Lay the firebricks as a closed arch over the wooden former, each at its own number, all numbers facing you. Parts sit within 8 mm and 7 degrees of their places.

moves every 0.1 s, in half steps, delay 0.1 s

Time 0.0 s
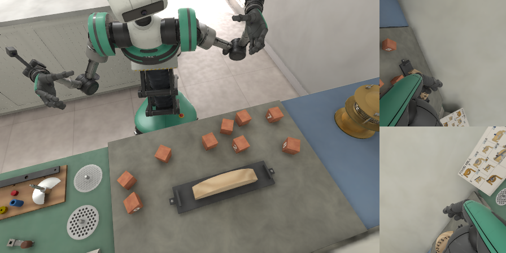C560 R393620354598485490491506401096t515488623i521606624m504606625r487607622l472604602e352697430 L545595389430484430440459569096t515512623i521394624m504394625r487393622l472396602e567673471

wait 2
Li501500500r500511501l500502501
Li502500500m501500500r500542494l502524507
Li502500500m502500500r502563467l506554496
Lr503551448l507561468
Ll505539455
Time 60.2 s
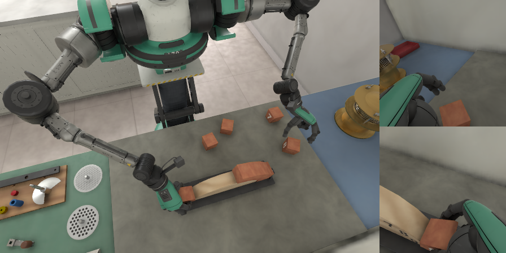C560 R494682277537590523529513405044t514516624i523575625m506576626r490543556l478542551e399598320 L609671332497591458404509527078t515500625i524407626m506407626r490460566l479461560e604594435

hold
hold
R500500500
R500502500t504529493i499485497m500484495 L499504497t500498500i500502500m501502500
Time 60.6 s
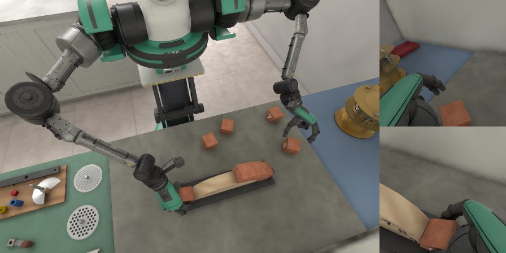C560 R494683277537590523529513405044t514516624i523575625m506576626r490543556l478542551e399598320 L609671333497591458404509527078t515500625i524407626m506407626r490460566l479461560e604594435

Rt501510499i500495500m500494499 L500526493t500493500i500508500m501508500
Rt499500500i500501500m500501500 L500548490t500489500i500511500m500511500
Rt499499500 L497558486t500489500i500511500m500512500
Rt499499500i499502500m500502500 L496556488t500490500i500511500m500512500
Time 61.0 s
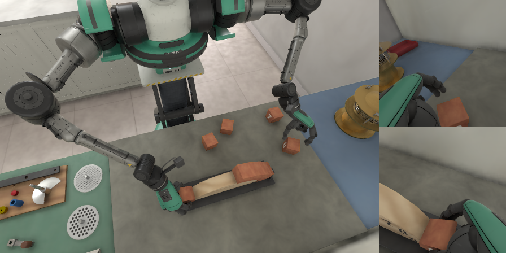C560 R494683277537590523529513405047t515514624i524576626m507576626r490543556l478542551e399599320 L609676331497591458404509527065t515494625i524414626m507414626r490460566l479461560e605596431

Rt500499500i500503500m500502500 L497538493501500498500t500490500i500512500m500513500
Rt500495499i500506500m500505500r500499501l500499501 L498520496t500491500i500512500m500513500
Rt500491500i500511500m500510500r500499502l500500503 Lt501495499i499502499m500503498
Rt500488500i500514500m500514500r500498506l500499504 Lt501479496i498507498m499508496r500499498l500499498
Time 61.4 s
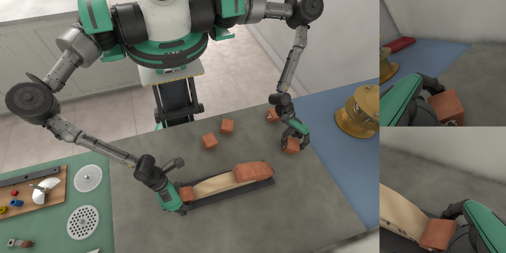C560 R494683277537590523529513405053t515511624i523579625m507579626r490543556l478542551e399599320 L609685329498591458404510527047t515487625i524425626m507426627r490460566l479461560e605598425

Rr500499504l501497504 Lt502465491i498513496m499513494r500500497l501500497
Rt501496500i501505500r500499506l501498505 Lt502463489i498517496m499517494l501500497
Rr500499505 Lt502462489i498520496m500520494r500500497l501499498
Lt502463489r500500497l501500498
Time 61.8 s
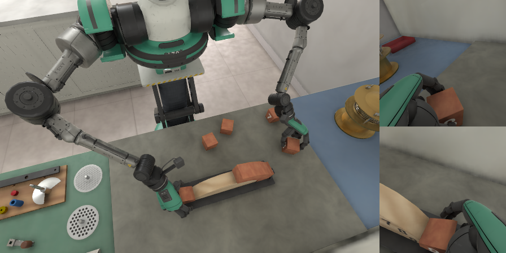C560 R494683277537590523529513405078t515500624i523593626m507593626r490541562l478539556e399599320 L609685329498591459404510527045t516484624i524424625m506425625r490460563l479461557e605598424

Rr500500502l501500502 Ll500500498
R503500499 Lm499520493r500500497l500500498
hold
Lr500499497l500499498
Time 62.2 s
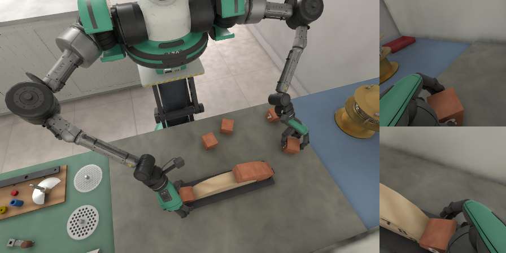C560 R495683277537590523529513405078t515500624i524593626m507593626r490540566l479539560e400599320 L609685329498591459404510527044t515484624i523425626m506425626r491460560l479460554e605598425

hold
Rt500501500
Li499520495r499499498l500499498
hold
R496484499 L500488500
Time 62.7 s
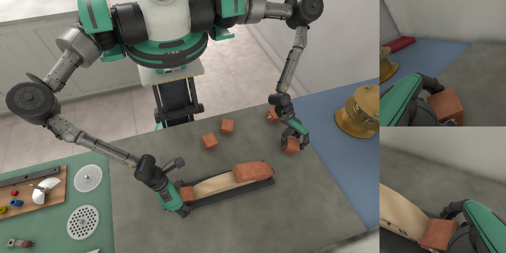C560 R495683277537590523529513405077t515501624i524593626m507593626r490540566l479539560e400599320 L609685329498591459404510527044t515484624i524425626m506425626r490459557l479459552e605598425

R489460498 L500466500t502463489r500498499
R473442494 L491438506501504496500
R451436490 L469416520502510489500
R431440487 L444410522506514485500
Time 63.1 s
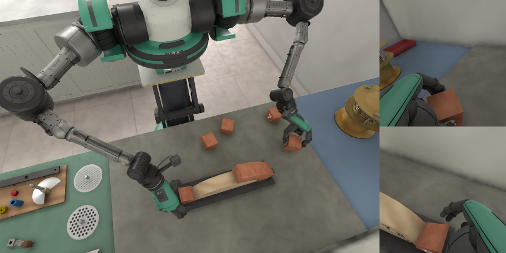C560 R491674276537590523528513405077t515501624i524593626m507593626r490540566l479539560e396595321 L607677330498592460405511529044t513484624i524426625m507425626r490457556l478458551e605597428

R418450485500500500500e443472534 L419420508510518482500
R412462483e441478540 L402436491511520481500
R412470480500500500500e444490542 L397448477511520481500
R410472479e448496544 L394454471511520481500t505462488
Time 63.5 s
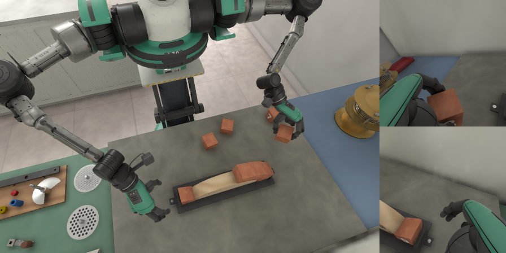C560 R473664272537590523528512405077t515501624i524593626m507593626r490540566l479539560e383589328 L590661331506594466412521542044t513484624i525426625m507425626r490457556l478458551e605595431

R408476483e453500543 L392462467512522482500
R416478484 L392466462512522482500
R431488487 L393470461513520485500e480506374
R456494489 L395472459513520485500e467498371
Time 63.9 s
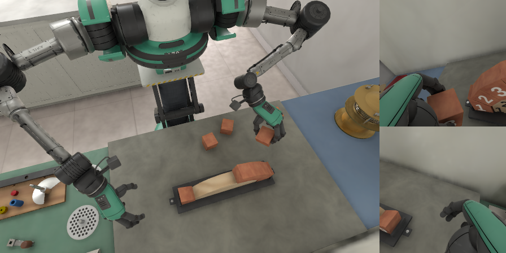C560 R454659268537590523528512405077t515501624i524593626m507593626r490540566l479539560e372589338 L567654324514595474423527558044t513484624i525426625m507425626r490457556l478458551e605598409

R481498496 L395476455513522485500e455496375
L396482453515522486500t506462488e442498380
L396482450515520486500e430498386
L396486450515520486500e423496396
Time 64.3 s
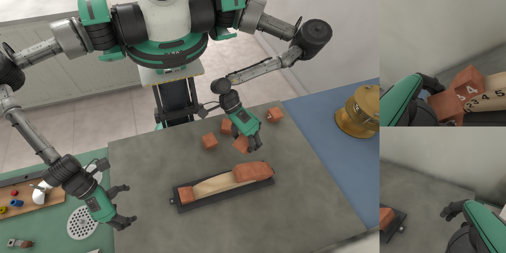C560 R450659267537590523528513405077t515501624i524593626m507593626r490540566l479539560e370589340 L545650314522596482436528572044t515485625i525426625m507426626r490457556l478458551e596597382

L396490450515522486500e415494408
L398494447516522487500e415494419
L399498443515522489500e409496430
L403508440515520489500e405498440
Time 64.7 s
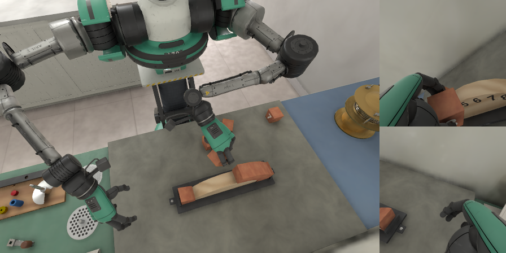C560 R450659267537590523528513405077t515501624i524593626m507593626r490540566l479539560e370589340 L523649302530595490451524584044t516485625i525426625m507426626r490457556l478458551e578596361

L408514437515520489500e406500450
L413526433517522490500e405508459
L422538430517522490500e405514469
L442546433516518491500t502462488i497519495e414516480
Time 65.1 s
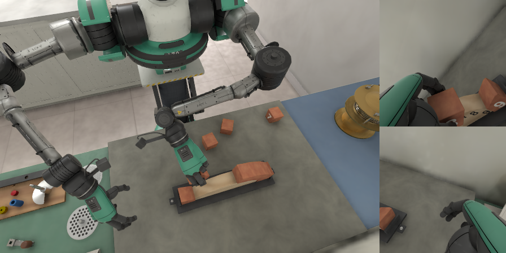C560 R450659267537590523528513405077t515501624i524593626m507593626r490540566l479539560e370589340 L502655286538592498469515594044t517485625i525426625m507426626r490457556l478458551e551598348

L466548447512516494500e441524491
L485536465508512496500e465526498
L497516486
L502500497
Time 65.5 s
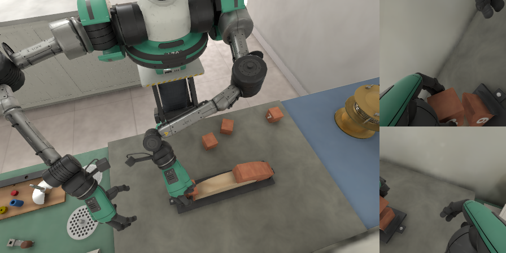C560 R450659267537590523528513405077t515501624i524593626m507593626r490540566l479539560e370589340 L497663278542591502477508597044t517485625i524425625m506426626r490457556l478458551e542602346

Lt500462488m499518493
hold
hold
L511516502502500501500e508520503
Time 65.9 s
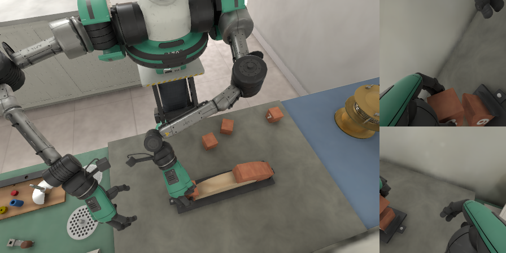C560 R450659267537590523528513405077t515501624i524593626m507593626r490540566l479539560e370589340 L497663278542591502477509597044t515485624i523425625m506426626r490457556l478458551e542602347

L519534504504502501500e514536507
L519536504
L512522503
L507514505500500500500
